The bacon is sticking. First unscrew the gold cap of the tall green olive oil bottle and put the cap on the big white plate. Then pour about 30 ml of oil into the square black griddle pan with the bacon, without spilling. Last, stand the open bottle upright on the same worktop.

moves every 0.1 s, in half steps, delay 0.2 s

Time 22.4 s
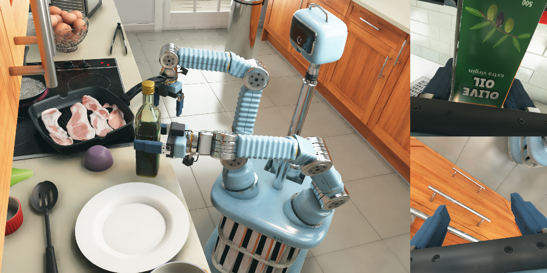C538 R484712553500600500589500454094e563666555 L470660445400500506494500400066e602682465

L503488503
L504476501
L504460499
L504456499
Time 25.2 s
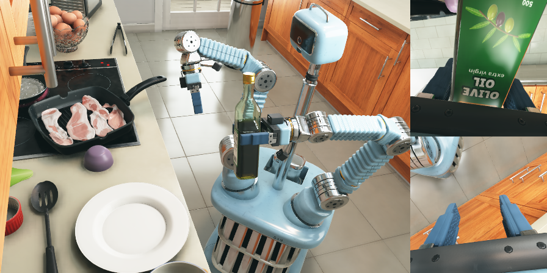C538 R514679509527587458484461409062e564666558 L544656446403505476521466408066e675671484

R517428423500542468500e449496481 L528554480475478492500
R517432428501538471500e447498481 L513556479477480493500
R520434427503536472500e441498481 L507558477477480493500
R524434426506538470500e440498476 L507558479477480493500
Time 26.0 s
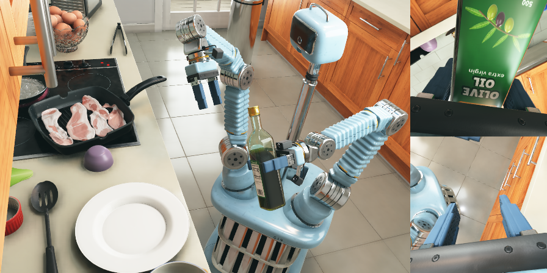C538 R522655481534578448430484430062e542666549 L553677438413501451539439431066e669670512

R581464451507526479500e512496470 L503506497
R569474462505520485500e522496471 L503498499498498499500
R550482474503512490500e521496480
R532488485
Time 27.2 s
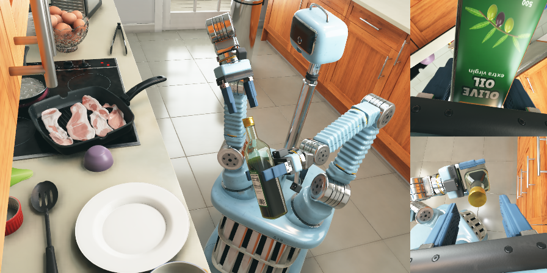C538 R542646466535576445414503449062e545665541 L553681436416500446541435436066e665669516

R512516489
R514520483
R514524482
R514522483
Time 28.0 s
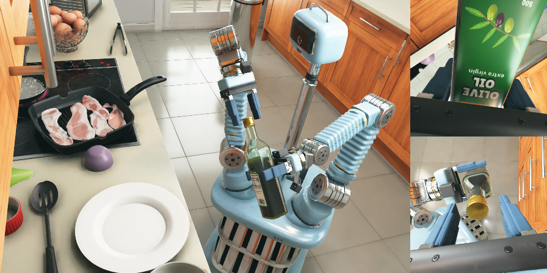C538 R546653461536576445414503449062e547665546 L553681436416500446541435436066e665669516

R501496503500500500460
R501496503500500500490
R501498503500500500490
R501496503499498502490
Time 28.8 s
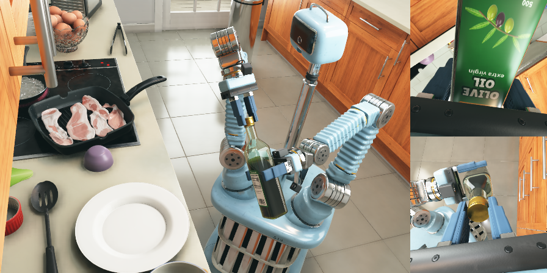C538 R546654460536576446417500445031e546665546 L553681436416500445542435437066e664670517

R499496502466428554500
R499496504459416560500
R501496504458412564500
R501496503458412564500
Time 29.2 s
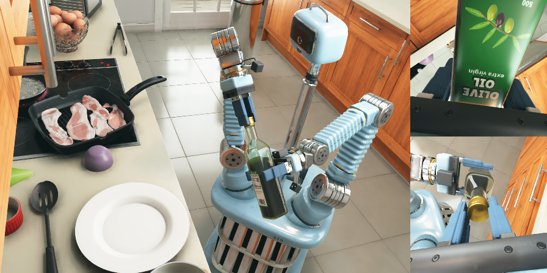C538 R546654460535576445451465420031e540666547 L553681436416500446541435436066e665669516

R501496503458412564500
R501496503458410564500
R501496503457410566500
R501496503457410566500
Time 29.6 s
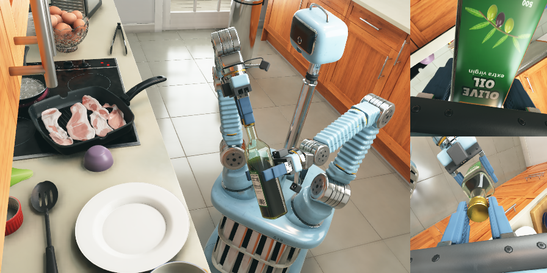C538 R546654460535576445523436427031e535667547 L553681436416500446541435436066e665669516

R501496504457410566500
R501496504457412566500
R501498504457412566500
R501498503457412566500
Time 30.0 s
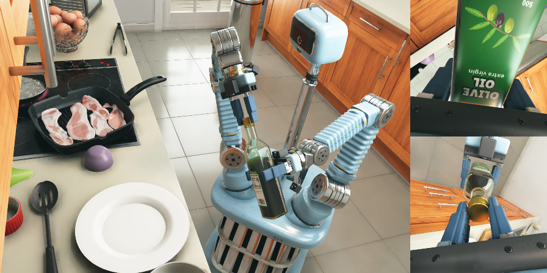C538 R546653461536575445582446479031e532667547 L553681436416500446541435436066e665669516

R501496503457410566500
R501496503457412566500
R501496503457410566500
R499496502457412566500
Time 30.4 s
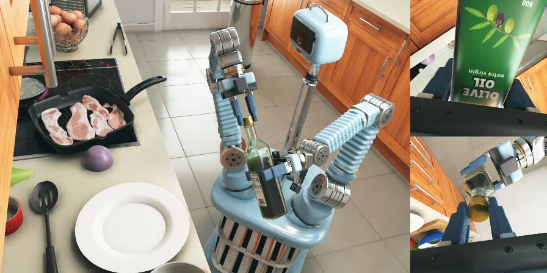C538 R546653461536575445589490544031e532668547 L553681436416500446541434436066e665669517

R501496503457412566500
R501496503457410568500
R499496502457412566500
R501496503457412566500
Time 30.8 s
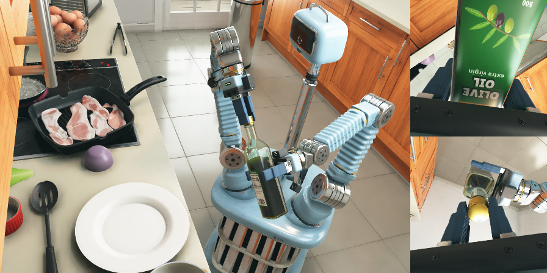C538 R546653461536575445541540582031e533667547 L553681436416500446541434436066e665669516

R501496503457412566500
R501496503458414564500
R499496502464428551500
R499496502475448538500
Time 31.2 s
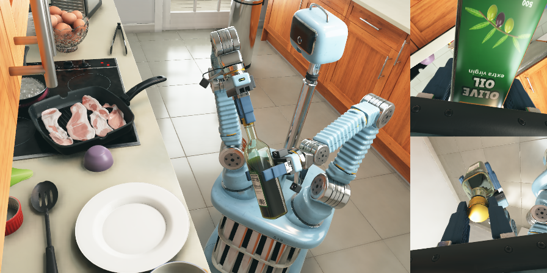C538 R546653461536576446467565569031e533667546 L553681436416500446541435436066e665669516

R499494502487472521500
R501492504495488509500
R500490506497498501500e494502498
R499488508e494502498
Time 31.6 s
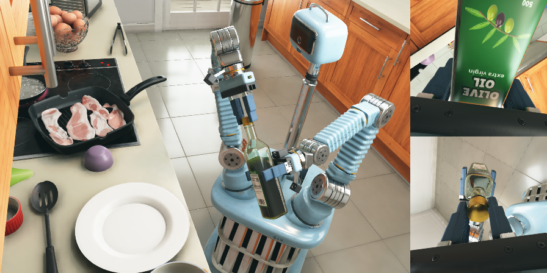C538 R546653461536576446435562544031e534667546 L553681436416500446541435436066e665670516

Re498500499
R501494504
hold
hold
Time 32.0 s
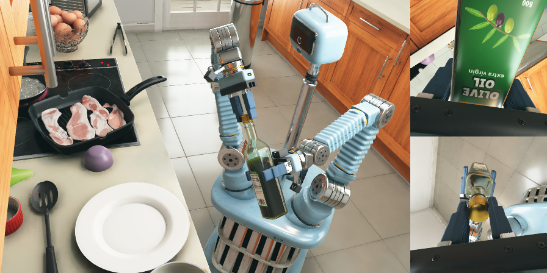C538 R545652462536576445434562543031e533667546 L553681436416500446541435436066e665670516

hold
hold
R503494503
hold
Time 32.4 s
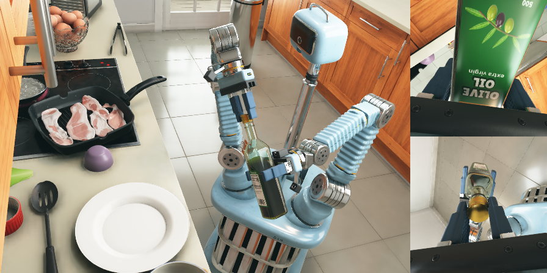C538 R545652462536576445435562543031e533667546 L553681436416500446541435436066e665670516

R503494503
hold
hold
hold
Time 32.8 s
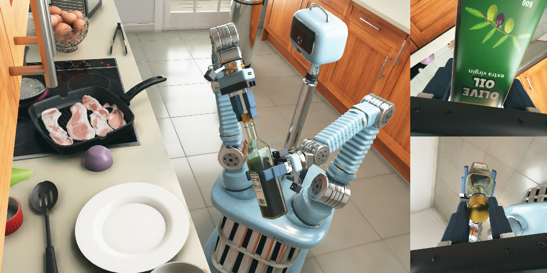C538 R545651462536576445435562543031e534667546 L553681436416500446541435436066e665670516

R496482513
R482472517500504500500
R451486495503522503500
R418512463508546502500 L502494501
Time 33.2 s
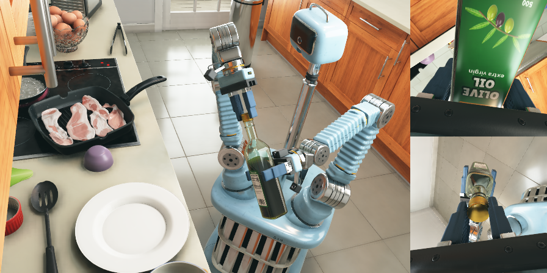C538 R544649463536575445435562543031e536667544 L553681436416500446541435436066e665670516

R400532440511572493500 L503490499502500501500
R398540433511590480500e513498485 L504482499505500504500
R403542430505600472500e518498485 L506472496510500508500
R402542428500608466500 L509462492515500511500
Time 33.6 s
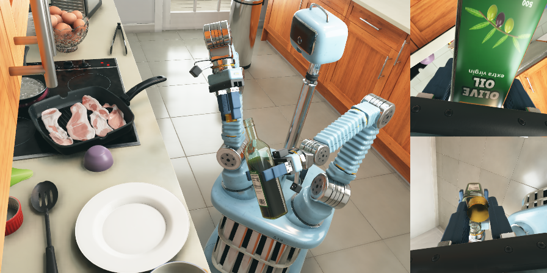C538 R528653456518578440456561566031e540666540 L553681436416500446541436435066e666670516

R405544425493608462500 L510454489521500513500
R409544424488606458500 L512450489522500516500
R414546421481602454500 L510448489524500516500
R421548419478600453500 L510448489522500516500
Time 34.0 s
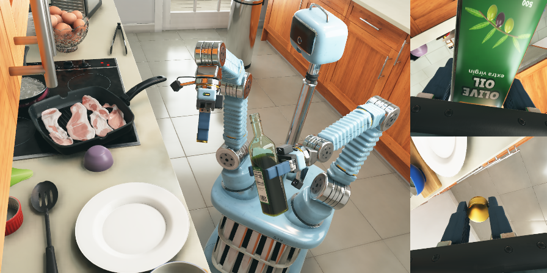C538 R509662441492577437524563574031e547666532 L555674434416501446546447428066e670670511

R427550415474596450500 L510446489522500516500
R436550412471590446500 L510448489522500518500
R443550412468588443500 L509448490524500518500
R452548415467584441500 L509448490524500516500
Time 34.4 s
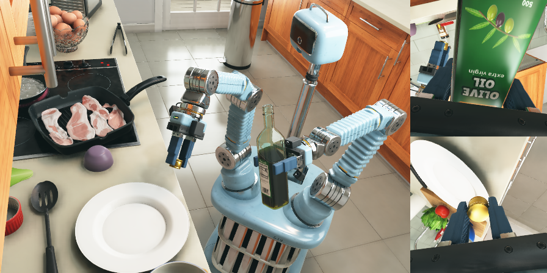C538 R492674423474573437585549522031e551669515 L557664431416500446551468420066e673670507

R461540426466576443500 L512446489522500516500
R469532441470566450500 L509448490522500516500
R477520461478548463500 L509454490520500515500
R487512477485530476500 L506460494517500512500
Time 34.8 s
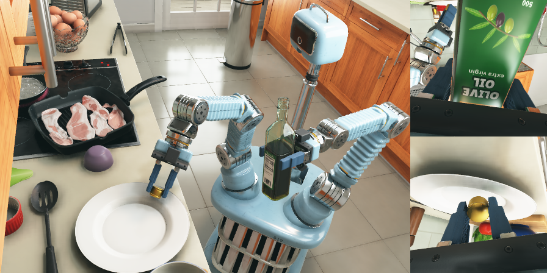C538 R484682409468572438594517472031e549676499 L558656429416500446553485417066e674670504

R495504490491514489500 L506470496510500509500
L504478499506500506500
R502496501
hold
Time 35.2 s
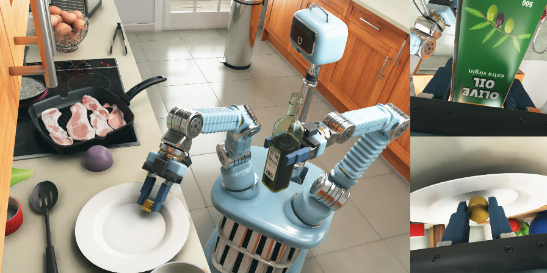C538 R482685405467571437588500453031e549679496 L560650427416500446554499416066e673670502

hold
hold
hold
hold
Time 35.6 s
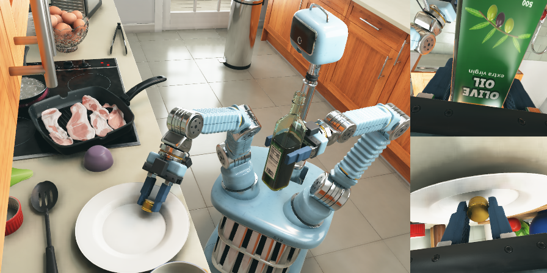C538 R482685405467571437588500453031e549679495 L560649427416500446554500416066e673670502

hold
L499494504
hold
hold
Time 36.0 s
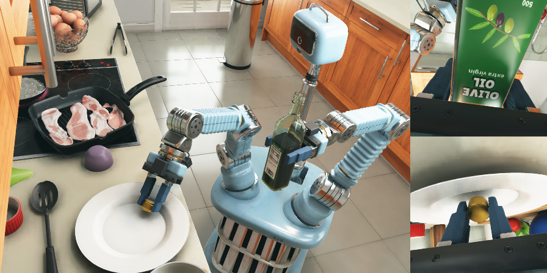C538 R482685405467571437588500453031e549679495 L560649427416500446554500416066e673670502

L501494503
hold
R501498503
R501502503
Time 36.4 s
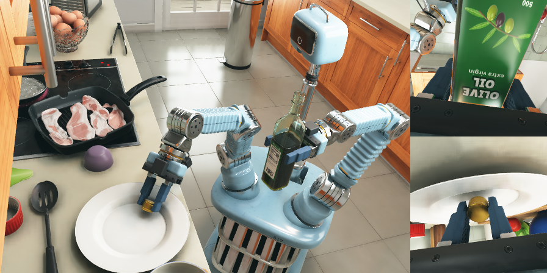C538 R482685405467571437588500453031e549679496 L560649427416500446554500416066e673670502

R499506502
R499506502
R501506503
R501506503
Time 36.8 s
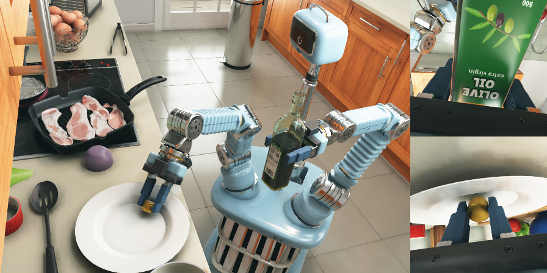C538 R482686405467570437588500453031e549678496 L560649427416500446554500416066e673670502

R501504503
R501496503
hold
hold
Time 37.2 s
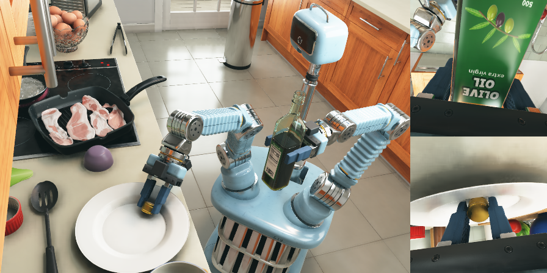C538 R482687405466570437588500453031e550678496 L560649428416500446554500416066e673670502

hold
hold
hold
R499496502500500500525
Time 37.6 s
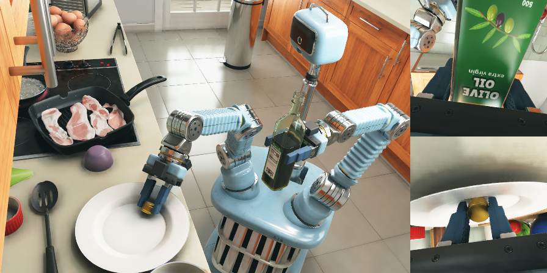C538 R482687405467571437588500453031e550678496 L560649427416500446554500416066e673670502

hold
R501498503
hold
hold
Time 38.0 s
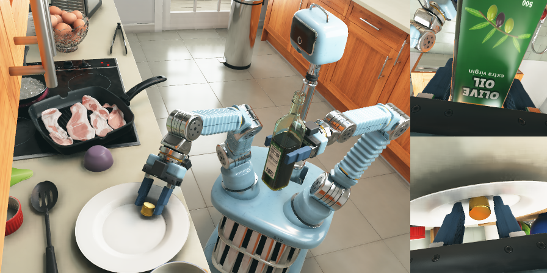C538 R482686405467571438588500453057e550678496 L560649427416500446554500416066e673670502

hold
R504484508
R507470517
R510452541496498501500
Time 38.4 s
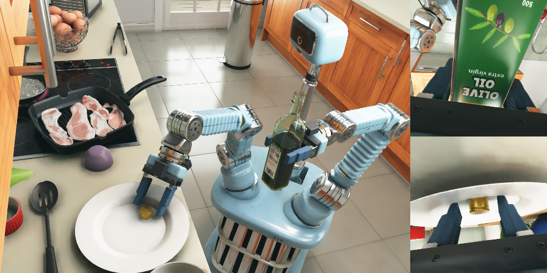C538 R482686405467571438588500453056e550678496 L560649427416500446554500416066e673670502

R509438564489496503500 L499496504
R504432590479494506500 L489494507500502500500
R498438602474490508500 L474494508500506500500
R494448609469488511500 L448494512500512500500
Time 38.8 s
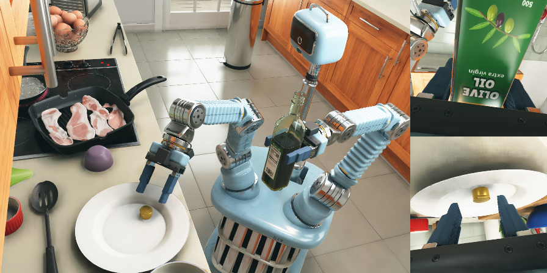C538 R484677414467567433589499455056e553672508 L559649428416500446554500416066e673669502

R492458607469486511500e518470638 L425498516500518500500
R495468599467486510500e523484617 L418496519500520500500
R496472589470488509500e523494596 L422496519500520500500
R499476582470488509538e518500586 L427496518500518500500
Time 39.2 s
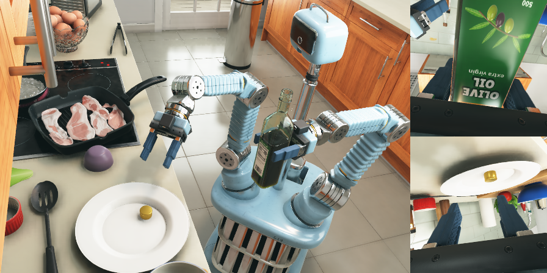C538 R483667435470549418593497464056e558665536 L548649430411500454546500411066e667668492

R500480565474490508500e511502569 L440496516500516500500
R501486549481494506500e507504551 L461492510499510502500
R503486537485494506500e505504537 L472488508499508502500
R503486537485494506500 L468492513499510502500
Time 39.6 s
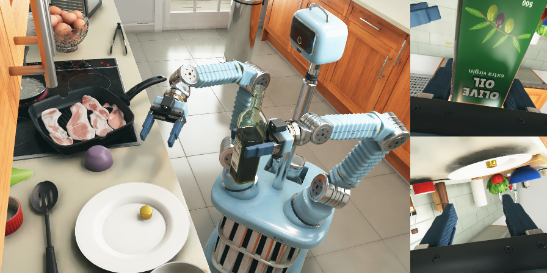C538 R482664449474530408596496471085e560665550 L534649433406501465535499406066e662668478

R501488536485494506500 L467496510500508500500
R503490537484494505500 L468496508500508500500
R503490543482494505500 L456494513500512500500
R504486558477490507500 L429494517499518502500
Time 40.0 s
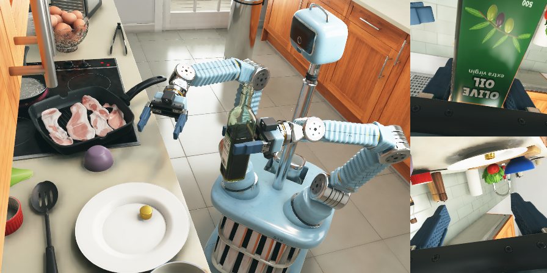C538 R483663456477520405597497476094e561666557 L528649434405500470530499405066e658671467

R503486562474488508500 L404496523499524502500
R502488551479490508500 L392496528500526500500
R503492530486496504500 L393496526500526500500
R504494514 L396494527501526503500
